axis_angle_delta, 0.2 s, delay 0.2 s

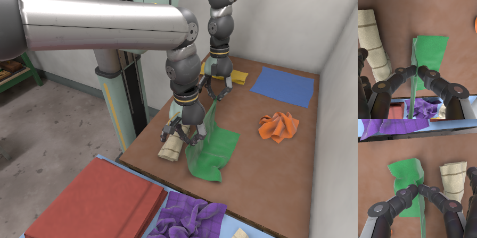R 392 -308 960, 9 -1 -100, -100 0 -9, 0, tips 0 -7 146, 23 77 145, 0 6 148, -23 87 141. L 392 -80 958, 11 -14 -98, 99 0 11, 0, tips 0 9 145, 23 -77 145, 0 -7 148, -23 -84 143. Base. Camera 547 -670 1429, -33 63 -70, 89 45 -2

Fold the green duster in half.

right position: -1.5 0.0 -1.5; rotation: 0.03 1.00 0.00 1.3; thumb: 0.0 1.3 -0.6; index: 0.0 0.0 0.0; middle: 0.0 -2.0 -1.1; ring: 0.0 0.0 0.0
left position: -1.5 0.0 -1.4; rotation: -0.16 0.99 -0.02 1.2; gripper: 0.0; thumb: 0.0 -1.3 -0.6; index: 0.0 0.0 0.0; middle: 0.0 2.3 -1.3; ring: 0.0 -0.5 -0.4
base: 0.0 0.0 0.0
